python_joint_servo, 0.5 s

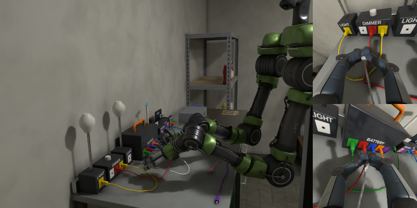R joints -40 20 96 -24 -73 112, 638 32 69, 72 -54 -44, -30 -81 50, 0, tips 0 -6 143, 12 -4 141, -12 14 146. L joints 7 7 114 36 -78 58, 666 239 68, 85 15 -50, 0 -96 -29, 0, tips 0 9 145, 12 3 142, -12 -12 147. Torso joints 565. Base. Camera 455 1221 526, 16 -97 -20, -99 -16 -4
right.servo_j([-0.700, 0.351, 1.674, -0.423, -1.280, 1.947])
right.gripper.move(0.000)
right.move_thumb(0.000, -0.006, 0.143)
right.move_index(0.012, -0.004, 0.141)
right.move_middle(-0.012, 0.014, 0.146)
left.servo_j([0.129, 0.120, 1.986, 0.634, -1.356, 1.019])
left.gripper.move(0.000)
left.move_thumb(0.000, 0.009, 0.145)
left.move_index(0.012, 0.003, 0.142)
left.move_middle(-0.012, -0.012, 0.147)
torso.move(0.565)
base.move(0.000, 0.000, 0.000)

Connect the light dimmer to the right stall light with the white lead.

right.servo_j([-0.690, 0.597, 1.249, -0.297, -1.095, 1.793])
right.move_thumb(0.000, 0.023, 0.124)
right.move_index(0.012, -0.021, 0.130)
right.move_middle(-0.012, -0.021, 0.124)
left.servo_j([0.275, 0.406, 1.542, 0.908, -1.521, 0.632])
left.move_thumb(0.000, -0.004, 0.139)
left.move_index(0.012, 0.006, 0.140)
left.move_middle(-0.012, 0.011, 0.135)
